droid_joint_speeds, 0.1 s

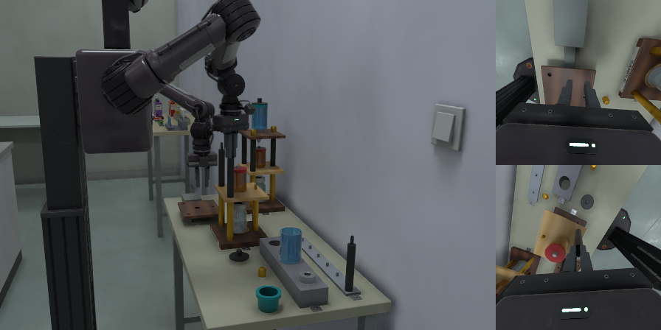R joints 125 14 -111 116 -65 26 71, 373 -8 303, 0 -1 -100, -86 -50 1, 7. L joints 97 79 -124 119 -65 -12 37, 343 347 111, 0 0 -100, 100 1 0, 22. Torso joints 759. Base. Camera 55 -1368 602, 26 94 -23, 97 -26 1

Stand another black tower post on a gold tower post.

[0.00, 0.00, 0.00, 0.00, 0.00, 0.00, 0.00, 0.78, 0.00, 0.00, 0.00, 0.00, 0.00, 0.00, 0.00, 0.80, 0.000, 0.000, 0.000, 0.00]
